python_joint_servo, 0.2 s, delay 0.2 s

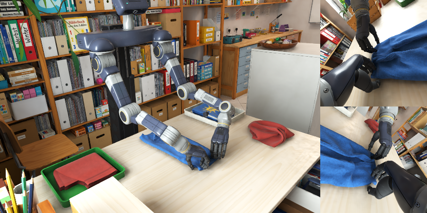R joints -1 43 6 43 37 -72 -78, 628 -92 17, 4 8 -100, 39 92 9, 32, tips 15 23 124, 21 71 125, 4 70 125, -13 70 122, -28 73 109. L joints -3 47 -4 36 44 -67 -76, 634 44 17, 2 -8 -100, -35 93 -9, 34, tips 15 -22 124, 21 -71 125, 4 -71 125, -13 -71 122, -27 -74 109. Torso joints 577. Base. Camera 1236 -836 717, -69 61 -38, 68 74 -5
right.servo_j([-0.025, 0.751, 0.102, 0.748, 0.647, -1.258, -1.363])
right.gripper.move(0.032)
right.move_thumb(0.015, 0.023, 0.124)
right.move_index(0.021, 0.071, 0.125)
right.move_middle(0.004, 0.070, 0.125)
right.move_ring(-0.013, 0.070, 0.122)
right.move_little(-0.028, 0.073, 0.109)
left.servo_j([-0.049, 0.819, -0.073, 0.635, 0.767, -1.177, -1.318])
left.gripper.move(0.034)
left.move_thumb(0.015, -0.022, 0.124)
left.move_index(0.021, -0.071, 0.125)
left.move_middle(0.004, -0.071, 0.125)
left.move_ring(-0.013, -0.071, 0.122)
left.move_little(-0.027, -0.074, 0.109)
torso.move(0.577)
base.move(0.000, 0.000, 0.000)

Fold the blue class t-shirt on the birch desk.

right.servo_j([-0.024, 0.755, 0.104, 0.738, 0.649, -1.251, -1.371])
right.gripper.move(0.020)
right.move_thumb(0.015, 0.029, 0.124)
right.move_index(0.021, 0.063, 0.125)
right.move_middle(0.004, 0.064, 0.125)
right.move_ring(-0.013, 0.062, 0.122)
right.move_little(-0.028, 0.064, 0.109)
left.servo_j([-0.049, 0.820, -0.072, 0.632, 0.768, -1.175, -1.322])
left.gripper.move(0.021)
left.move_thumb(0.015, -0.028, 0.124)
left.move_index(0.021, -0.063, 0.125)
left.move_middle(0.004, -0.063, 0.125)
left.move_ring(-0.013, -0.061, 0.122)
left.move_little(-0.027, -0.066, 0.109)
